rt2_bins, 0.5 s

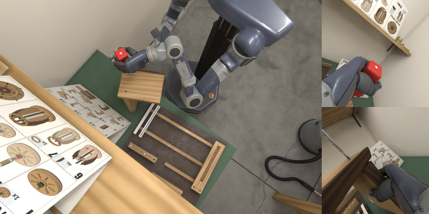R 547 -22 1067, 62 72 -32, 76 -65 3, 22, tips 16 25 125, 21 62 125, 4 62 125, -13 61 122, -28 59 109. L 558 -53 1353, 49 -84 -25, -87 -50 -3, 9, tips 20 -29 122, 21 -59 123, 5 -47 122, -12 -53 121, -27 -70 109. Base. Camera 632 376 2103, -14 -20 -97, -82 57 0

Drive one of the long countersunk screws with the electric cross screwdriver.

0 128 128 128 128 128 128 237 128 128 128 128 128 128 128 128 128 128 128 128 128 128 128 128 127 126 128 128 128 255 128 128 128 128 128 128 128 128 128 128 128 128 128 128 128 128 128 128
